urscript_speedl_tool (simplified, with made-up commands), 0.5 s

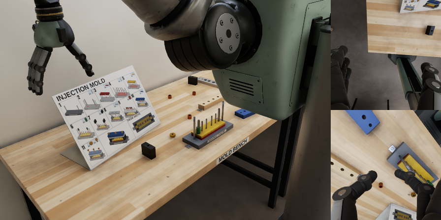R 252 489 1181, -1 100 -6, 0 -6 -100, 31, tips 0 -25 145, 23 103 129, 0 24 146, -23 101 130. L -272 242 687, 0 100 0, 72 0 69, 126, tips 0 76 145, 23 -74 147, 0 -74 147, -23 -74 147. Base. Camera 655, -2 45 89, 100 4 0

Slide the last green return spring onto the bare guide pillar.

right: speedl(in_tool([0.144, -0.192, -0.012, 0.00, -0.03, 0.51]), a=5)
right: rq_move(192)
right: set_thumb([0.000, 0.000, 0.000])
right: set_index([0.000, 0.000, 0.000])
right: set_middle([0.000, 0.000, 0.000])
right: set_ring([0.000, 0.000, 0.000])
left: speedl(in_tool([0.000, 0.001, 0.000, 0.00, 0.00, 0.00]), a=5)
left: rq_move(0)
left: set_thumb([0.000, 0.000, 0.000])
left: set_index([0.000, 0.000, 0.000])
left: set_middle([0.000, 0.000, 0.000])
left: set_ring([0.000, 0.000, 0.000])
set_base([0.000, 0.000, 0.000])
